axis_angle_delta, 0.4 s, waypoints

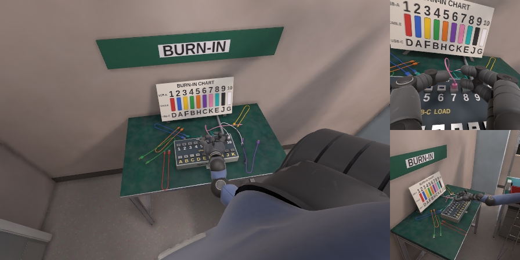R 588 -500 126, 79 -53 -32, -52 -85 11, 20, tips 0 -22 159, 15 21 160, -15 20 160. Base. Head -35 50. Camera 115 -51 952, 53 -36 -77, -57 -82 0

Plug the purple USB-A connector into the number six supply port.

position: -4.8 -1.0 7.1; rotation: -0.85 0.52 0.12 27.4; gripper: 2.0; thumb: 0.0 0.0 0.0; index: 0.0 0.0 0.0; middle: 0.0 0.0 0.0
base: 0.0 0.0 0.0
head: 0.1 -0.1
